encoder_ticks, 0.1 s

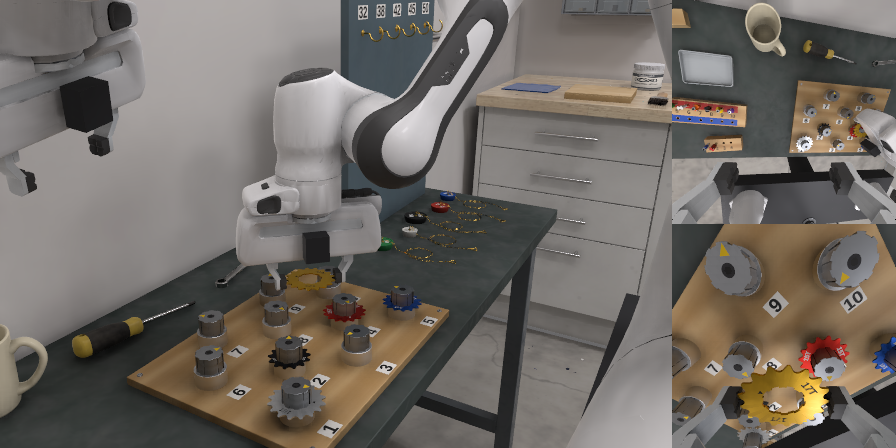R joints 10 24 25 121 -17 38 -90, 536 -30 94, 1 0 -100, -69 -72 0, 71. L joints 5 -8 2 124 8 54 -172, 597 283 330, 16 -13 -98, 9 -99 14, 80. Camera 93 626 477, 49 -80 -36, -85 -52 0
2159,2318,2334,3423,1859,2485,1025,71,2099,1961,2070,3462,2138,2660,95,80

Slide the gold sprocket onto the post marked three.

2136,2302,2386,3466,1845,2473,869,57,2099,1962,2070,3462,2138,2659,96,80
